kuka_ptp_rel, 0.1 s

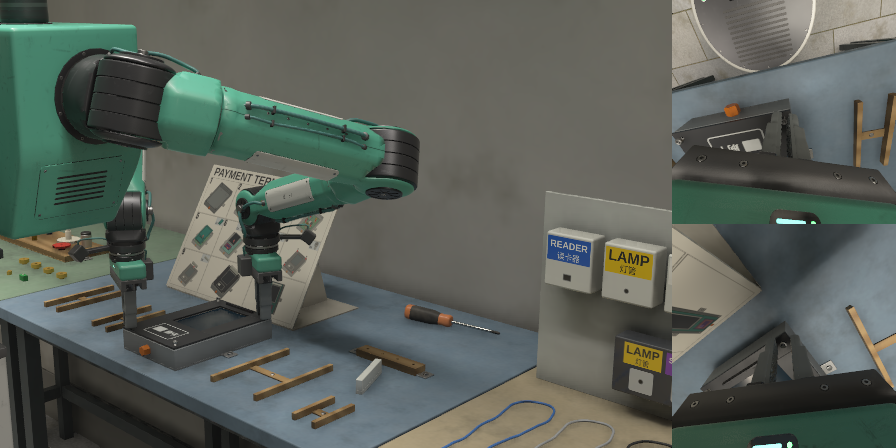R joints 74 25 -108 105 -113 71 -68, 472 -60 57, 1 0 -100, -44 -90 0, 17. L joints 80 18 -131 132 51 -67 -77, 263 81 57, -1 1 -100, 39 92 0, 8. Torso joints 784. Base. Camera -654 -1344 638, 70 68 -23, 70 -72 0

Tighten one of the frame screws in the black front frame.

R: PTP_REL {A1 1.30, A2 -0.15, A3 -1.58, A4 0.48, A5 0.15, A6 -1.32, A7 -11.84}
L: PTP_REL {A1 0.02, A2 -0.31, A3 0.08, A4 -0.11, A5 0.21, A6 -0.15, A7 -12.41}
L: GRIP(0.5)
